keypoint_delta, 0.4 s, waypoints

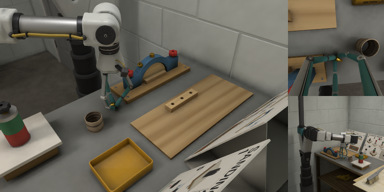R -120 501 599, -4 100 -1, -99 -4 -10, 10, tips 0 -8 196, 14 4 198, -11 2 198. Camera 517, -2 62 79, 100 4 0

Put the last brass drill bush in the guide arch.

R495399558579477467601492465t500503499i484496494m517497494
